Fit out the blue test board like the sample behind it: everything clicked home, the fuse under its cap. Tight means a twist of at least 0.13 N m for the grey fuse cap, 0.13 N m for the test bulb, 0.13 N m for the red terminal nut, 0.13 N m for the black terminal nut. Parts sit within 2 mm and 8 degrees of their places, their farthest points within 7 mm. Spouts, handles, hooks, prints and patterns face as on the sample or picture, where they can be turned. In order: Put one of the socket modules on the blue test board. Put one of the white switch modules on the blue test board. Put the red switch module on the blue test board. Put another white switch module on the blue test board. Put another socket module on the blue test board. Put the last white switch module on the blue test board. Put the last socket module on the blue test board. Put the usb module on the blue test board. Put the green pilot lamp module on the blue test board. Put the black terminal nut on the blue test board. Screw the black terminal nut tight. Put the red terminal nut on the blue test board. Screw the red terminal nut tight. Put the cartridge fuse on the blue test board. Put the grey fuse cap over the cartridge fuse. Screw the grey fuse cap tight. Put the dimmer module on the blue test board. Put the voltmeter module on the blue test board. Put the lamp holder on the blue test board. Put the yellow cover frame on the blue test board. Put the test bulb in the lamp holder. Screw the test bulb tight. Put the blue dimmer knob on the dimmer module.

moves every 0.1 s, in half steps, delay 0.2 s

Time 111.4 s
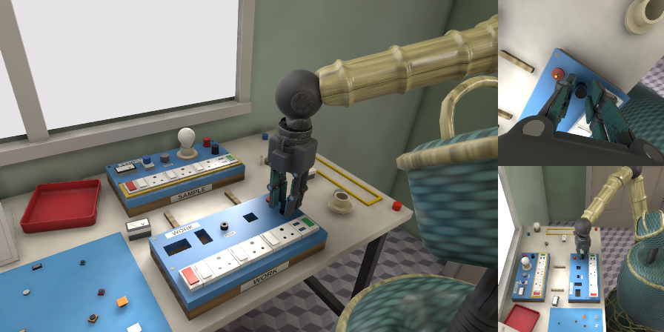C531 R523608395500600500584500445027e640521388

R500502500500392500500
R501500498498392499500e499558578
R500500497498392499500e493560576
R499502502498392499500e492560570
R500500500500392500500e488560565
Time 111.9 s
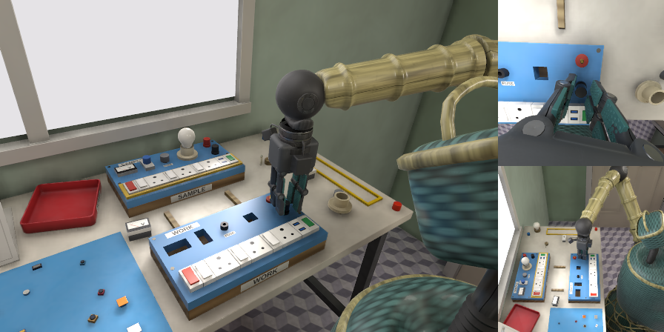C531 R524608394500600500591500542027e642536411

R498500499500392500500
R498502499500392500500e482560556
R498502499501392498500e480564557
R500502500500392497500
R500500500498392499500e479560547
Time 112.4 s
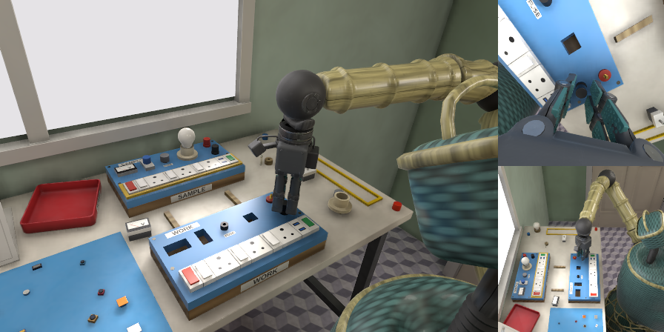C531 R524608394500600500512500599027e640552428

R500500500498392499500e477564547
R500502500500398500486
R500500497500436500500e483536525
hold
hold
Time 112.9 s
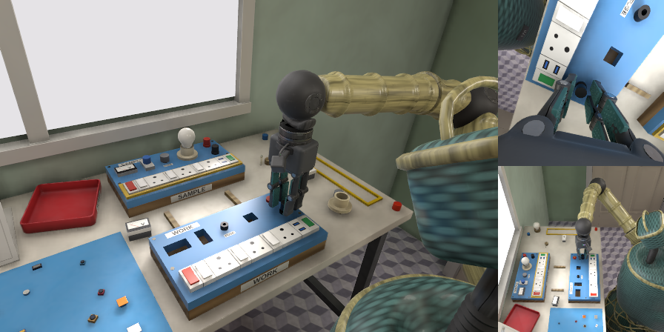C531 R524608395499600500425499567022e634568440

R500500500501508498500
R500500500500546500496
R500500500500586500500e521450466
R500500500500606500500e522444459
R500500500500610500500e522440455
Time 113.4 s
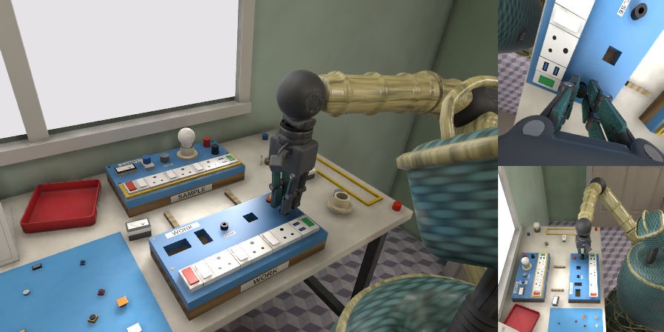C531 R524608395499600500439500579016e634567440

R500500500500610500500e519438449
R500500500500610500500e518438447
R500500500500608500500e516440443
R500500500500608500500e513440440
R500500500500610500500e509440438
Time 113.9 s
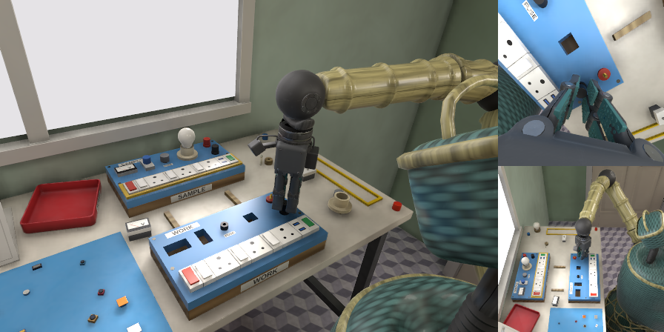C531 R524608395500600500535500593016e640551428

R500500500500610500500e507442434
R500500500500608500500e505442430
R500500500500608500500e502442428
R500500500500608500500e498442423
R498500499500608500500e494444418
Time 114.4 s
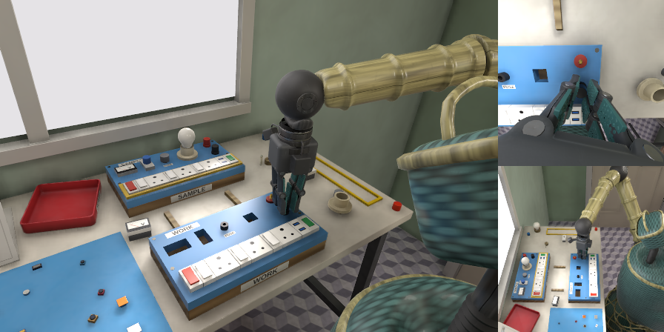C531 R524608395500600500598500519016e642535410

R498500499501608498500e490446414
R498500499501608498500
R498502499500608500500e482448404
R498502499501602498500e479456409
R500500500501564498500
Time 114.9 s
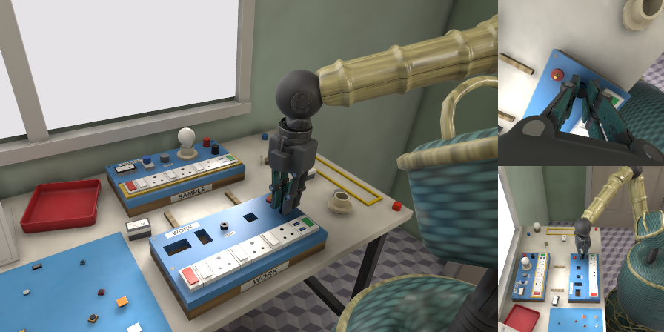C531 R524608395500600499568500426016e640520388

hold
R498500499500502500500
hold
hold
R498500499501500498511
hold
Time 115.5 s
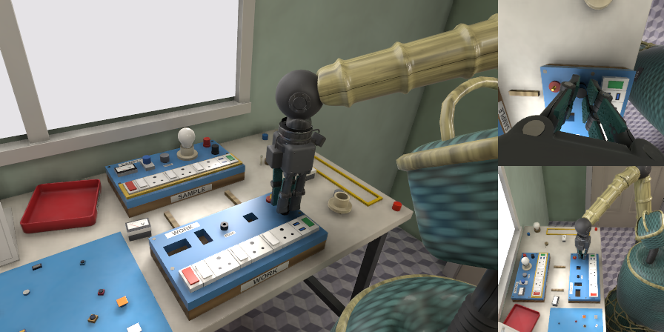C531 R524608395500600500535500406016e637514375

hold
R500500500500498500500
R500500500500492500500
R500500500500454500500e513520548
R500500500500414500500
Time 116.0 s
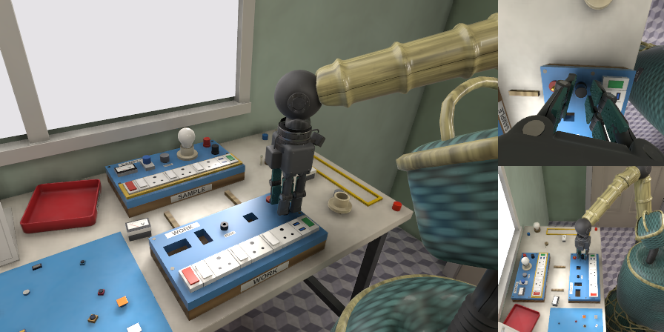C531 R523608395500600500535500406027e637514375

R500502503497396500500e523550599
R500500500500392500500e517556600
R500500500500390500500
R501500498498390499500e506558585
R500500500498392499500e502560584
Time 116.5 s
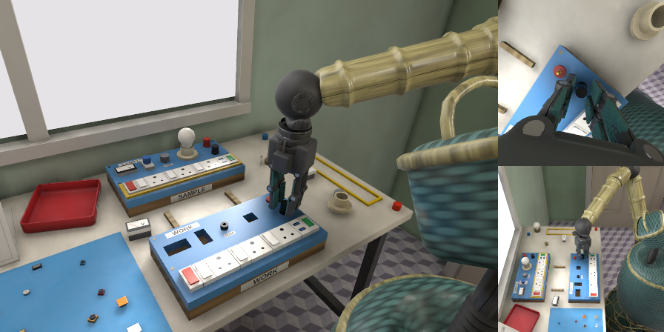C531 R523608395500600500589500454027e641524394

R499502502500392500500e498560579
R498500499500392500500
R498500499498392499500e492560567
R500500500498392499500e489564568
R500502500500392500500
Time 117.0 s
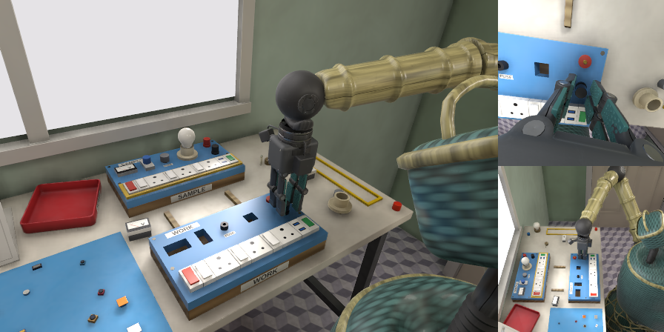C531 R524608395500600501586500551027e642539415

R500502497500392500500e484560555
R498500499501392498500e480564557
R500502503500392497500
R500500500498392499500e478560548
R500500497498392499500e475562546
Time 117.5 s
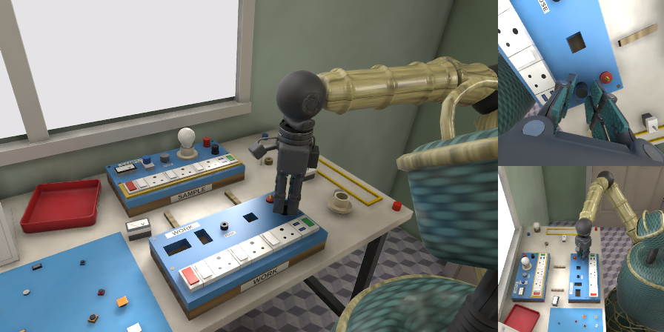C531 R524608395500600501501499600027e638556431

R500502500500398500485e474558540
R498502499500436500500
R498500499500478500500
hold
R500500500501508498500
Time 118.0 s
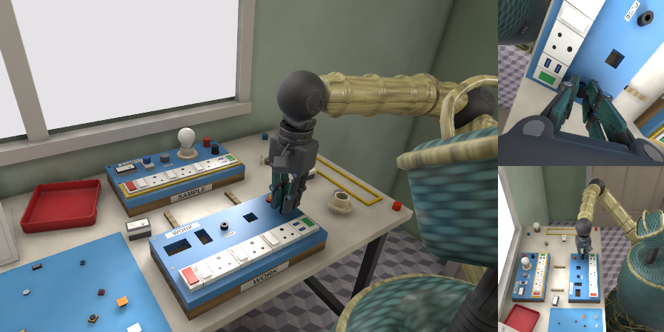C531 R524608395499600500424500565016e633570442

R500500500500546500500e510476483
R500500500500586500500
R500500500500606500500e523442457
R500500500500610500500
R500500500500610500500e519440452
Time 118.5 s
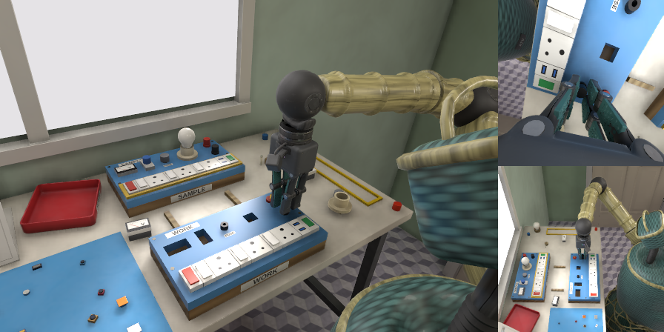C531 R524608395500600500447500585016e635565438

R500500500500610500500
R500500500500610500500e515442447
R500500500500610500500
R500500500500608500500e511440439
R500500500503608500500e508442437
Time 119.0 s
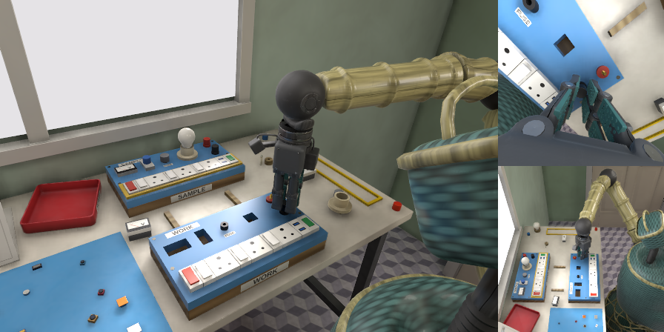C531 R524608395500600500545500589016e640549425

R500500500500608500500
R500500500500610500500e501440425
R500500500501610498500e498440423
R500500500501608498500e494442418
R500502500501608498500e489444411
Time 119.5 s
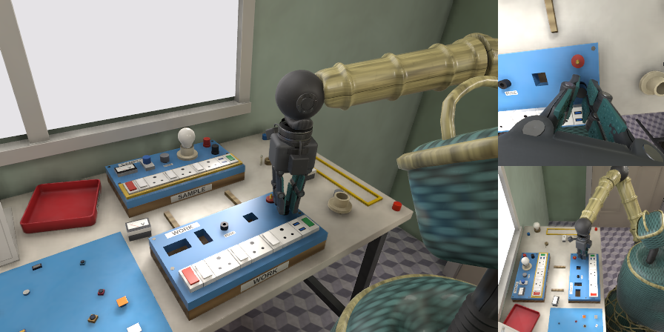C531 R524608395500600499600500509016e642533407

R500502500501608498500e484446408
R500502500501608498500e478446403
R500502500501602498500e476452405
R500502500501564498500
hold
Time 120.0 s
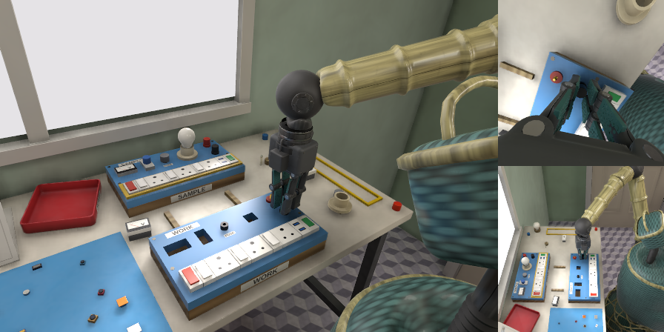C531 R524608395499600499560500420016e640518384

hold
hold
R500500500501500498511
hold
hold
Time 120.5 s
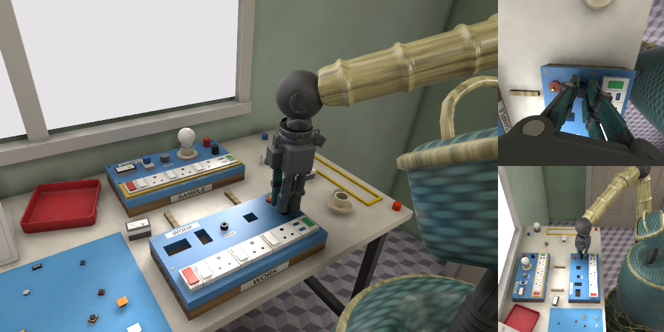C531 R524608395499600500534500406016e638515376

R500500500500498500500
R498500499500474500500
R498500499500432500500e515532569
R499500502498402499500
R500502503498392499500e517554600
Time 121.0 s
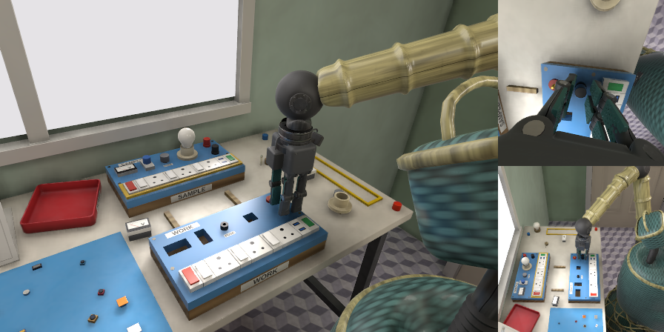C531 R523608394500600500547500412027e638515377

R500500497500392500500
R500500500500392500500e508558589
R500500500498392499500
R499502502498392499500e500560580
R500500497500392500500e496562575
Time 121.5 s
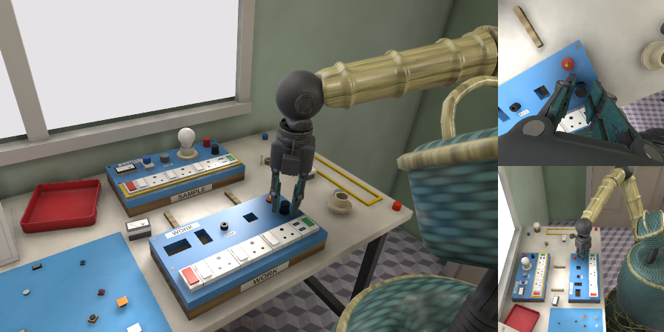C531 R524608395500600500600500493027e642529402

R500500500500392500500
R500500500498392499500e489560564
R498500499498392499500e486562566
R500502500500392500500e485562560
R500502500500392500500
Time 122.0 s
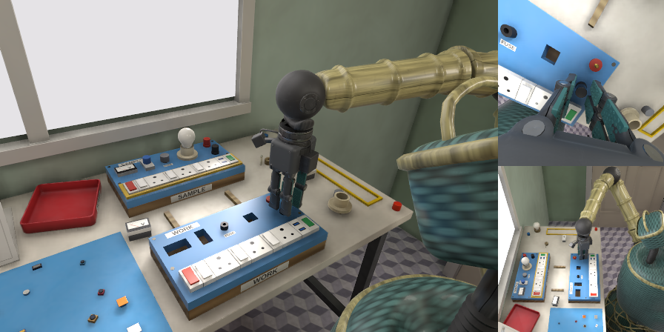C531 R524608395500600500558500581027e641545421

R500502500501390498500e479560551
R498500499500392497500
R498502499498392499500e475562546
R498500499500392500500e473566545
R500502500500416500486
